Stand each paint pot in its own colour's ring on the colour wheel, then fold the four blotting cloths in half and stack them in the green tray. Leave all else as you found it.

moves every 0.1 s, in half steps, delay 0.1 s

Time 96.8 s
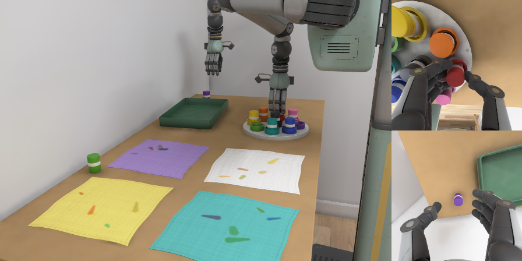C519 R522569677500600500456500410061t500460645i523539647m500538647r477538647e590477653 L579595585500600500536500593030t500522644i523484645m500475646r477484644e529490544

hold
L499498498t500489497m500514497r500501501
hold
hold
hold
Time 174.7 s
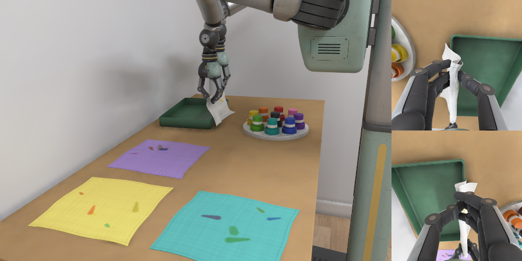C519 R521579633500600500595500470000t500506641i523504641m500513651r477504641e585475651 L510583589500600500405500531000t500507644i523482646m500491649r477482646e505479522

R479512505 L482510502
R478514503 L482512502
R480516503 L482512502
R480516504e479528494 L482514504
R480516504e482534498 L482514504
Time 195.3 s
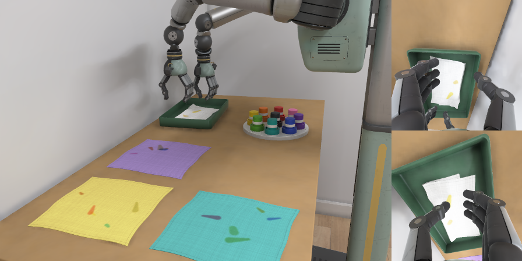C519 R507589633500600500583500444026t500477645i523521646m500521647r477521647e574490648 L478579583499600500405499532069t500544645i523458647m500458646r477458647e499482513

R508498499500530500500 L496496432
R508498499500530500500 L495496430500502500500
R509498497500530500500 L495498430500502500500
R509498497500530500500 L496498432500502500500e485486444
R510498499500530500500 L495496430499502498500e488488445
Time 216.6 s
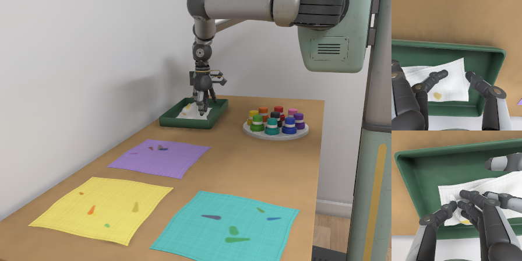C519 R504596636500600500470500405000t500493645i523515647m500508647r477515647e572496646 L505596596500600500470500405034t500527645i523397629m500475647r477398629e506495527

L501498496
hold
hold
L502502499500498500500
L505508503500494500500
L506512506500492500500
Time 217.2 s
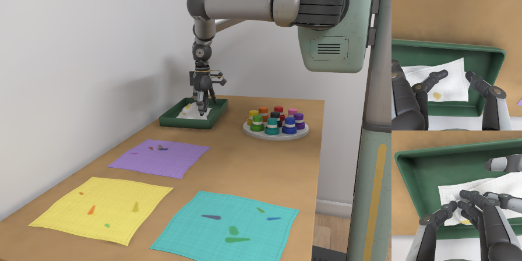C519 R504596636500600500470500405000t500493645i523515647m500508647r477515647e572496646 L505597596500600499472499404034t500527645i523397629m500475647r477398629e507495528

L507516508500490500500
L506518506500490500500
L504518501502490499500
L504516499502492499500
L501514497500494500500
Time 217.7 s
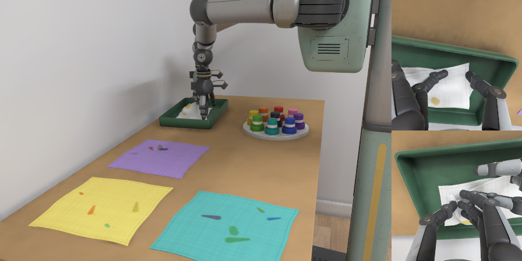C519 R504596636500600500470500405000t500493645i523515647m500508647r477515647e572496646 L506602598501600500481500402034t500527645i523397629m500475647r477398629e508500530

L501506497501496502500
L501500497
hold
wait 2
L501500497
L501502497
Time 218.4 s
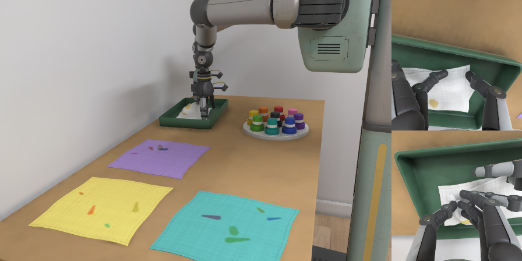C519 R504596636500600500470500405000t500493645i523515647m500508647r477515647e572496646 L506603598500600500482500402034t500527645i523397629m500475647r477398629e509501530

L501504497
hold
L503502495
L501504496
hold
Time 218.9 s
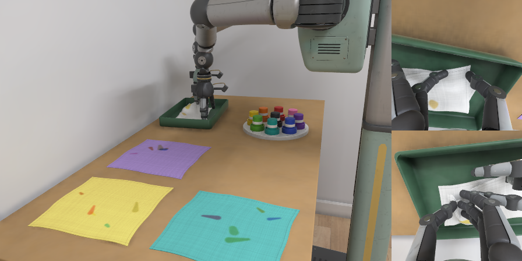C519 R504596636500600500470500405000t500493645i523515647m500508647r477515647e572496646 L506604598500600500482500402034t500527645i523397629m500475646r477398629e509501530

L503502495
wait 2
Lm500499501
Lt500498500m500501501
L501502497t500494500m500504501
Lm500505500
Lt500494500m500505500
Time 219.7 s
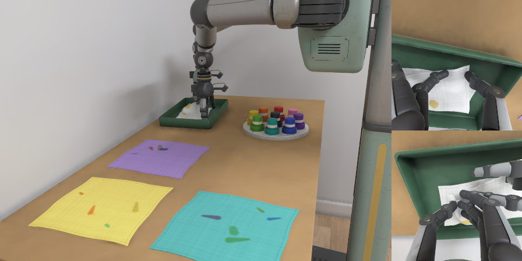C519 R504596636500600500470500405000t500493645i523515647m500508647r477515647e572496646 L506604598500600500482500402027t500523645i523397629m500478647r477398629e509501530

Lt500494500m500505500
Lt500494500m500505500
Lt500494500m500505500
Lt500494500m500505500
Lt500494500
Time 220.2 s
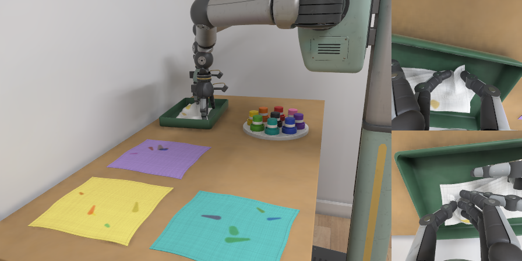C519 R504596636500600500470500405000t500493645i523515647m500508647r477515647e572496646 L506604598500600500482500402014t500515645i523397629m500483646r477398629e509501530

Lt500494500m500505500
Lt500494500m500505500
Lt500494500m500501500
Lt500494500
Lt500494500
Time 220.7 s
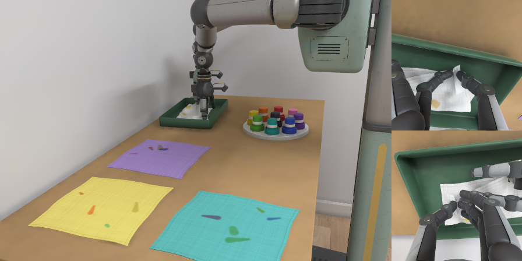C519 R504596636500600500470500405000t500493645i523515647m500508647r477515647e572496646 L506604598500600501482500402005t500507645i523397629m500484647r477398629e509501530

Lt500498499m500504499
Lt500494496i500502502m500512496r500503503
Lt500490494i500506505m500519492r500506505
Lt500489494i500508506m500521491r500506505
Li500507505m500520492r500506505
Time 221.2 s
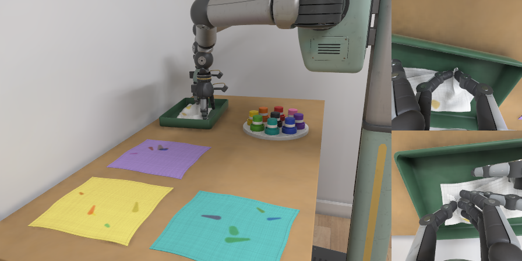C519 R504596636500600500470500405000t500493645i523515647m500508647r477515647e572496646 L506604598500600500482500402000t500503644i523403633m500486646r477402633e509501530

Li500506505r500506505
Li500507504r500506505
L503504495i500507504r500507505
Li500507504
L502502493i500507504
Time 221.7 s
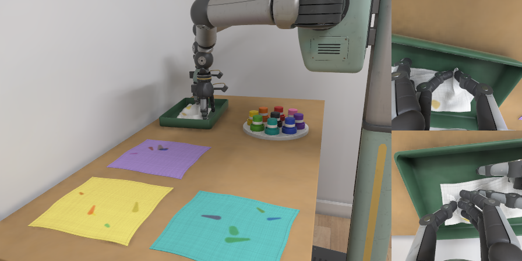C519 R504596636500600500470500405000t500493645i523515647m500508647r477515647e572496646 L506604598500600501482500402000t500503644i523413640m500486646r477409638e509501530

Li500507504r500503502
Li500507504r500504502
L503504495i500505502
Lr500504502
L503502497r500506503
